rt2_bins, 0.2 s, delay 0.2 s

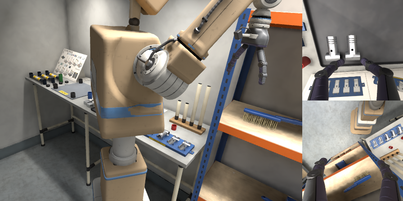R 364 -187 533, 0 0 -100, 0 100 0, 126, tips 0 -74 146, 0 74 147. L 190 562 59, 0 0 -100, -54 84 0, 41, tips 0 29 146, 0 -28 147. Base. Camera -172 -676 670, 35 85 -39, 94 -34 10

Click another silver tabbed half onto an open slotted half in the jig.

0 128 128 128 128 128 128 0 128 128 128 128 128 128 128 128 121 128 128 128 173 128 128 128 128 128 128 128 128 128
